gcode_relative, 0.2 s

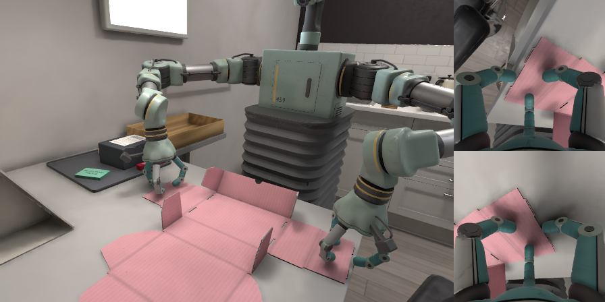R 527 -173 6, -2 16 -99, -81 -58 -8, 46, tips 0 -31 133, 27 16 133, -26 15 133. L 476 309 8, 1 -16 -99, 91 -40 8, 46, tips 0 31 133, 27 -16 133, -27 -15 133. Base. Camera 978 379 381, -76 -56 -34, -61 79 5

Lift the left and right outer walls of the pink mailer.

T1 G91 G1 X-0.8 Y6.3 Z-0.6
T2 G91 G1 X0.6 Y-4.7 Z0.2 A0.0 B0.0 C0.0 S46.5
